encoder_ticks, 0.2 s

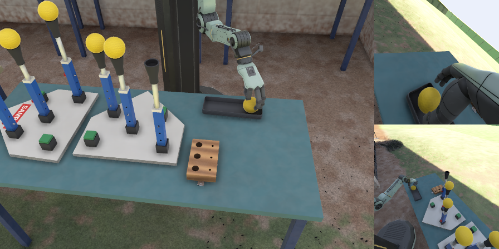R joints 21 3 106 -1 -72 1, 570 -168 80, -1 0 -100, 93 -38 0, 89, tips 20 2 149, 31 110 150, 8 111 150, -13 48 79. Torso joints 626. Base. Camera 1193 -1075 991, -54 46 -71, 67 74 -3
2284,2084,3249,2037,1229,2063,89,20,2,149,31,110,150,8,111,150,-13,48,79,626,0,0,2048

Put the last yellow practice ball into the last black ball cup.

2284,2076,3223,2037,1265,2063,90,20,2,149,31,110,150,8,111,150,-13,48,79,626,0,0,2048
